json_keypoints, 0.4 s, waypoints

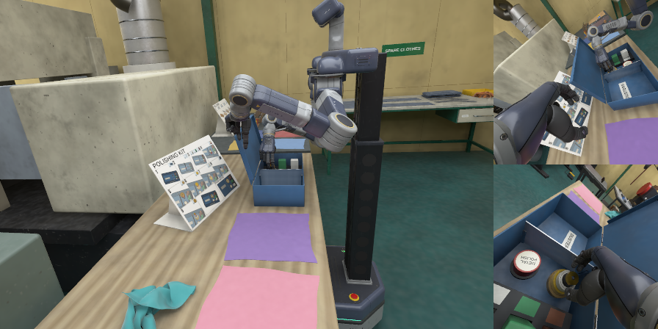R 328 13 90, 0 0 -100, 3 100 0, 43, tips 15 18 124, 24 76 125, 6 76 125, -10 41 66, -22 39 60. L 381 413 337, 6 -17 -98, -34 92 -18, 55, tips 15 -12 124, 24 -82 125, 6 -82 125, -10 -40 66, -21 -40 60. Base. Camera 193 1343 603, 18 -92 -35, -98 -17 -8
{"right": {"points": [328.3, 12.8, 210.0, 327.3, -18.9, 90.0, 329.4, 44.5, 90.0], "thumb": [15.3, 17.6, 124.2], "index": [24.1, 76.0, 125.2], "middle": [6.4, 76.0, 125.5], "ring": [-10.1, 40.7, 65.8], "little": [-21.6, 38.8, 59.5]}, "left": {"points": [373.5, 432.4, 454.9, 368.1, 447.1, 330.2, 393.9, 378.2, 343.4], "thumb": [14.8, -11.9, 124.4], "index": [23.7, -81.7, 124.9], "middle": [6.0, -81.6, 124.9], "ring": [-10.3, -40.2, 66.3], "little": [-21.2, -39.5, 59.9]}, "base": [0.0, 0.0, 0.000]}

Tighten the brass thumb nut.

{"right": {"points": [328.1, 13.0, 207.3, 327.3, -12.5, 87.3, 329.0, 38.3, 87.3], "thumb": [15.4, 24.3, 124.3], "index": [24.1, 69.0, 125.2], "middle": [6.4, 67.5, 125.5], "ring": [-10.1, 40.8, 65.6], "little": [-21.4, 38.8, 59.5]}, "left": {"points": [373.8, 432.7, 454.7, 368.3, 447.5, 330.0, 394.1, 378.3, 343.2], "thumb": [14.8, -11.3, 124.5], "index": [23.7, -81.9, 125.0], "middle": [6.0, -81.1, 125.2], "ring": [-10.4, -40.3, 66.4], "little": [-20.8, -39.5, 59.9]}, "base": [-0.1, 0.0, 0.000]}
